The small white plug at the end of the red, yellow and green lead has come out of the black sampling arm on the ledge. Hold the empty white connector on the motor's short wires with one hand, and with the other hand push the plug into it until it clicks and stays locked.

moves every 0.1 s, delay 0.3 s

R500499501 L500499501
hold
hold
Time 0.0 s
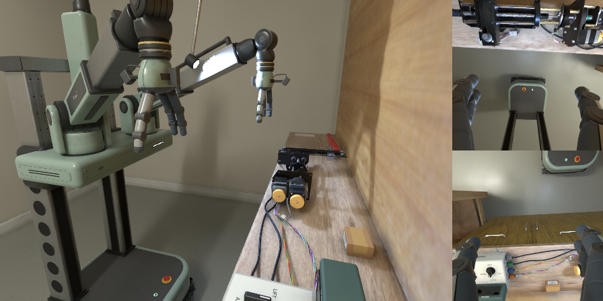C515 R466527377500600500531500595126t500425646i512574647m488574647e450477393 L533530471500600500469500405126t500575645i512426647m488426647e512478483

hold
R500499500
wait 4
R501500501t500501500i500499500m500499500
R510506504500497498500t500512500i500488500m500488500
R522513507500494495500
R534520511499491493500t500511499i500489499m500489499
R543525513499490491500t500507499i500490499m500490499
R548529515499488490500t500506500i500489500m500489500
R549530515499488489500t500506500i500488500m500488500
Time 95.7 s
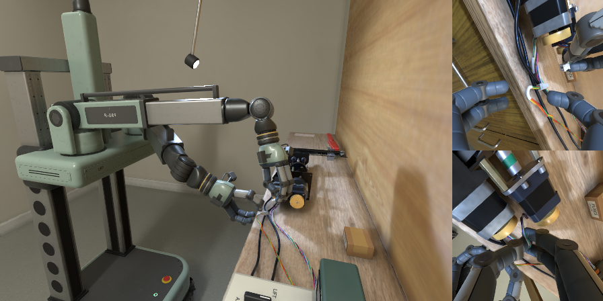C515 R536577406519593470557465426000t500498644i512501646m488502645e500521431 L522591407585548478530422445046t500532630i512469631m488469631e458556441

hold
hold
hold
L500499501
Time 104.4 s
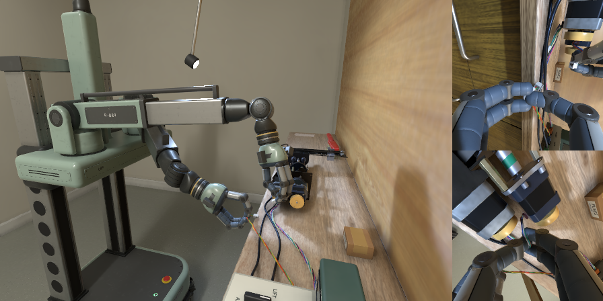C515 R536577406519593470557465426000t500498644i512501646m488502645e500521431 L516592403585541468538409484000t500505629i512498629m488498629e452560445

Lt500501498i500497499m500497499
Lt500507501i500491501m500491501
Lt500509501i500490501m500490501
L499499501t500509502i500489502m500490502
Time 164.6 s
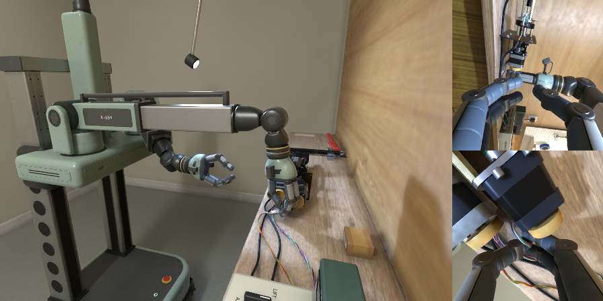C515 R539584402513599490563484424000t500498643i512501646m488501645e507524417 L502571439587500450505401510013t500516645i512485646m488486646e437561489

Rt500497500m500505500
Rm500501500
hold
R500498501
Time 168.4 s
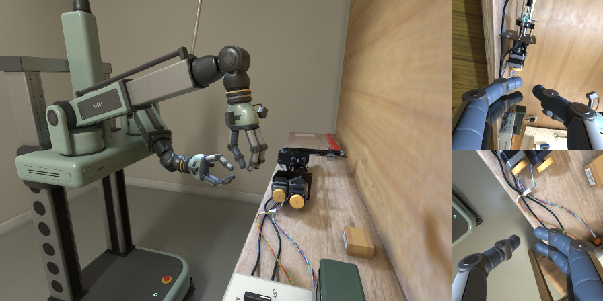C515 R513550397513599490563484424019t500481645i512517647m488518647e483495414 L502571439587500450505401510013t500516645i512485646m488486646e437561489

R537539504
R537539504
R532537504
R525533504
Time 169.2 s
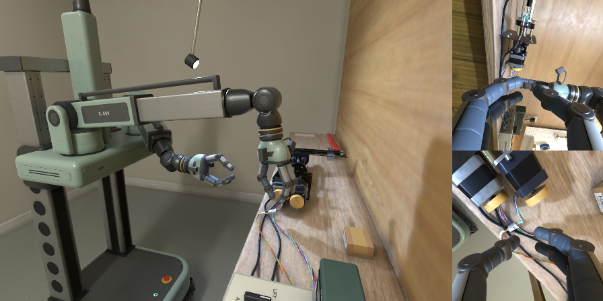C515 R534573399513599490563484424019t500481645i512517647m488518647e502514415 L502571439587500450505401510013t500516645i512485646m488486646e437561489

hold
hold
hold
hold
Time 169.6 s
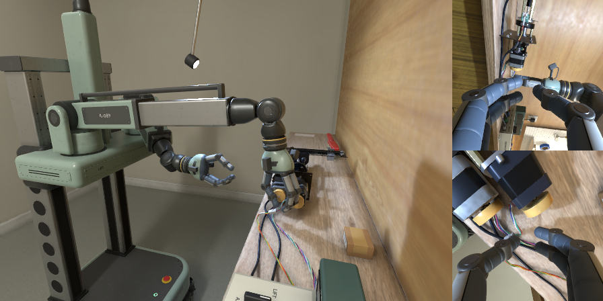C515 R536579400513599490563484424019t500481645i512517647m488518647e504519415 L502571439587500450505401510013t500516645i512485646m488486646e437561489

R500501500
R500503500
R500505500
R500506501
R501506501
R502505501
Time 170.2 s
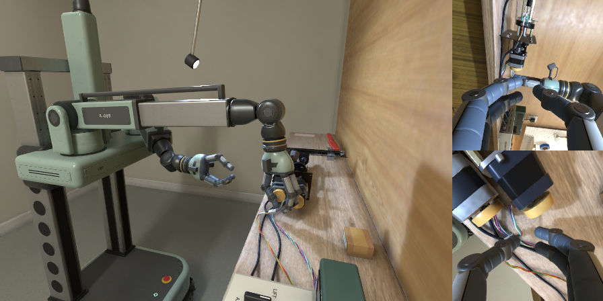C515 R536579400513599490563484424019t500481645i512517647m488518647e504520415 L502571439587500450505401510013t500516645i512485646m488486646e437561489

R502505501
R502505502
R501505502
R501505502
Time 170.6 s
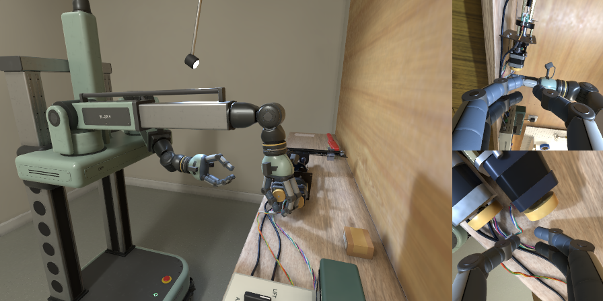C515 R536582400513599490563484424019t500481645i512517647m488518647e505522415 L502571439587500450505401510013t500516645i512485646m488486646e437561489

hold
R501502501
Rt500499501
hold
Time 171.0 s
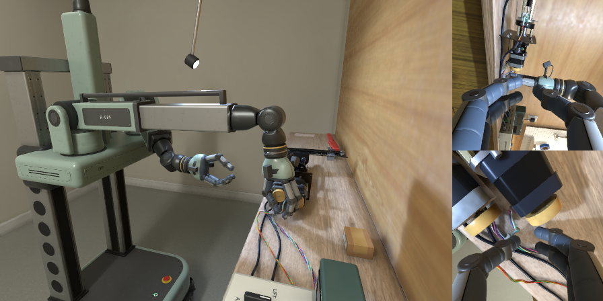C515 R536584400513599490563484424019t500482645i512517647m488518647e505524416 L502571439587500450505401510013t500516645i512485646m488486646e437561489

hold
hold
Rt500499500
hold
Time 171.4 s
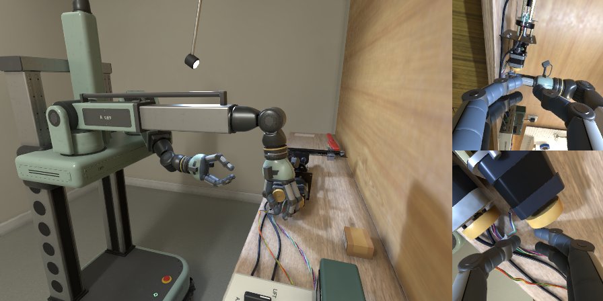C515 R537584400513599490563484424019t500482646i512517647m488518647e505524416 L502571439587500450505401510013t500516645i512485646m488486646e437561489

hold
hold
R500496501
R500492501
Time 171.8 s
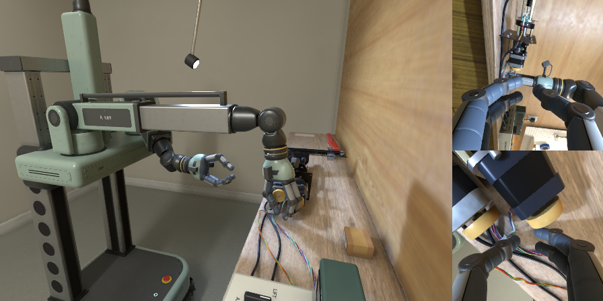C515 R537584400513599490563484424019t500481646i512517647m488518647e505524416 L502571439587500450505401510013t500516645i512485646m488486646e437561489

R499487501
R499484500t500501500
R499487500
R500493500
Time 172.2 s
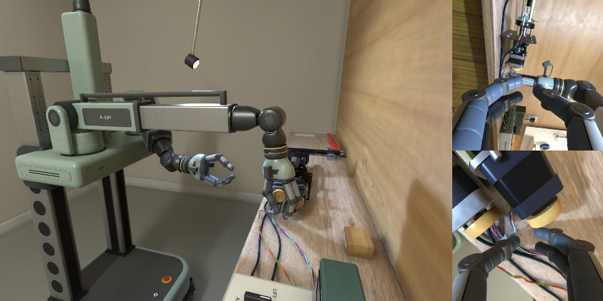C515 R537583401513599490563484424020t500481646i512517647m488518647e505524416 L502571439587500450505401510013t500516645i512485646m488486646e437561489

hold
hold
hold
R499501502
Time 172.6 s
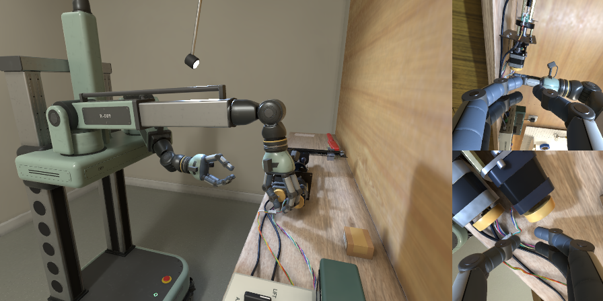C515 R536579401513599490563484424019t500482646i512517647m488518647e505520416 L502571439587500450505401510013t500516645i512485646m488486646e437561489

R499503503
R499505503
R499505502
R499504502
R500503503
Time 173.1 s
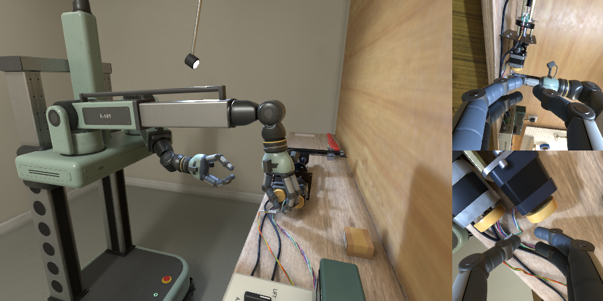C515 R536580401513599490563484424019t500482646i512517647m488518647e505521416 L502571439587500450505401510013t500516645i512485646m488486646e437561489

R501503503
R501502503
R501502503
R501502503
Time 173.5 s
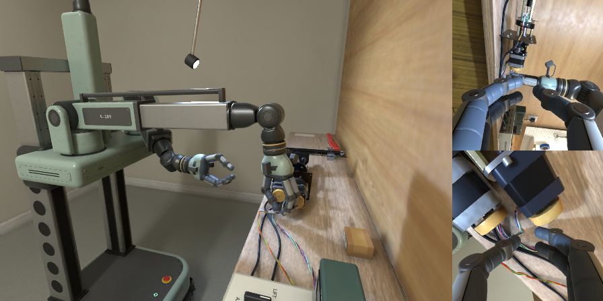C515 R536582402513599490563484424019t500482646i512517647m488518647e505522417 L502571439587500450505401510013t500516645i512485646m488486646e437561489

Rt500499500
hold
hold
hold
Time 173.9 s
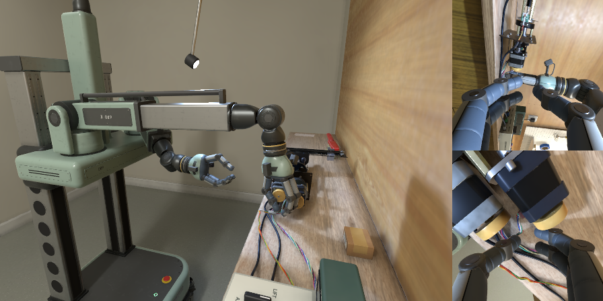C515 R536583403513599490563484424018t500482646i512517647m488518647e505523418 L502571439587500450505401510013t500516645i512485646m488486646e437561489

hold
Rt500499500
R500501501
hold
R500502501
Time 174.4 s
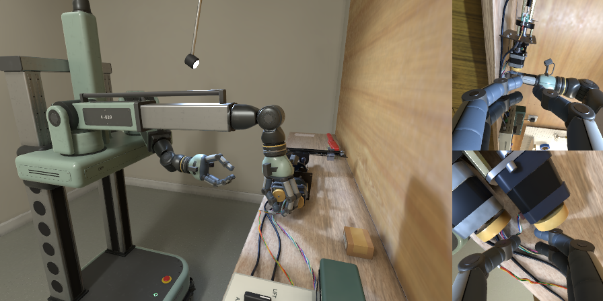C515 R536583403513599490563484424019t500482645i512517647m488518647e505523418 L502571439587500450505401510013t500516645i512485646m488486646e437561489

hold
hold
hold
R500497500
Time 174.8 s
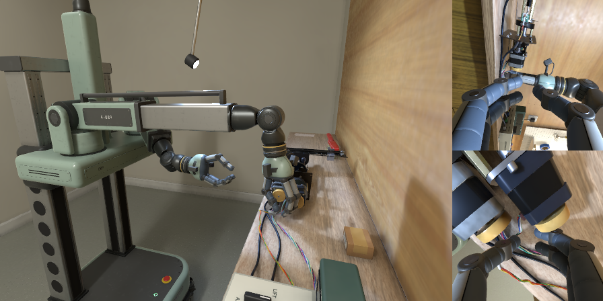C515 R537584403513599490563484424019t500482645i512517647m488518647e505524418 L502571439587500450505401510013t500516645i512485646m488486646e437561489

R499493499
R499488498t500498501
R498484496t500499500
R497480494
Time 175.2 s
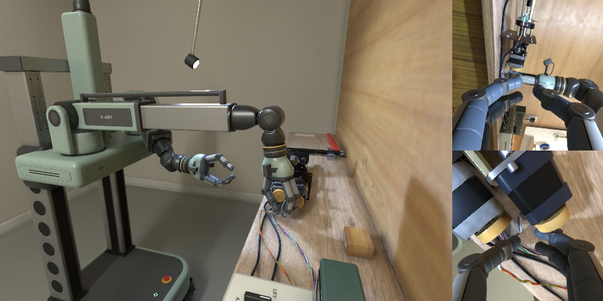C515 R537583403513599490563484424019t500482645i512517647m488518647e505524418 L502571439587500450505401510013t500516645i512485646m488486646e437561489

R495479492t500501500
R495484494
hold
hold
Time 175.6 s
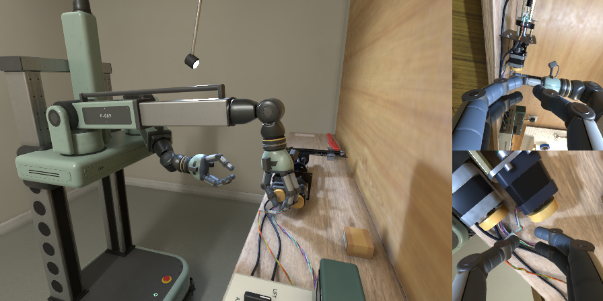C515 R536578401513599490563484424020t500481645i512517647m488518647e504520417 L502571439587500450505401510013t500516645i512485646m488486646e437561489

hold
hold
R497493499
R493485497
R486474496
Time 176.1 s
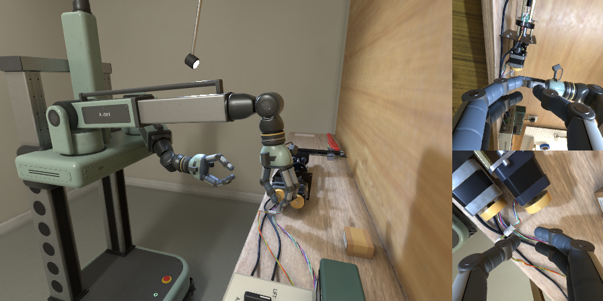C515 R535575400513599490563484424019t500481646i512517647m488518647e503517416 L502571439587500450505401510013t500516645i512485646m488486646e437561489

R480466495
R472460495
R466459496
R464461497
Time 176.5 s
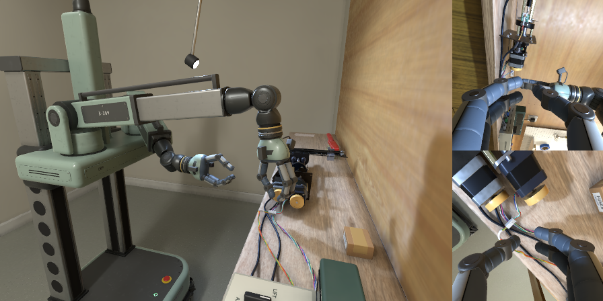C515 R532569399513599490563484424019t500481646i512517647m488518647e501513415 L502571439587500450505401510013t500516645i512485646m488486646e437561489

R465466498
R472474499
R479482500
R488489500
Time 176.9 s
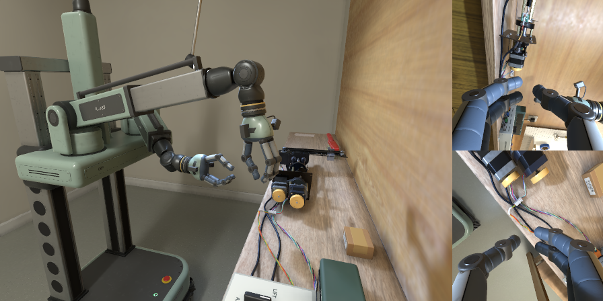C515 R520556397514599490563484424019t500481646i512517647m488518647e491502414 L502571439587499450505401510013t500516645i512485646m488486646e437561489

hold
hold
hold
hold
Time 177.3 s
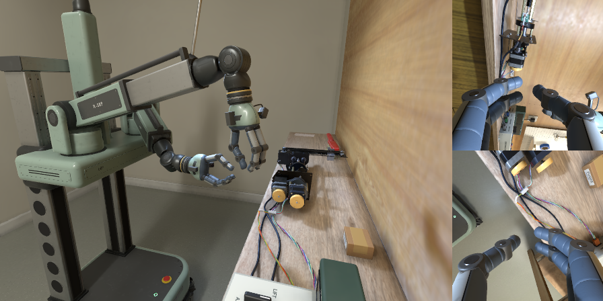C515 R513550397514599490563484424019t500481646i512517647m488518647e483496414 L502571439587499450505401510013t500516645i512485646m488486646e437561489

hold
hold
hold
hold
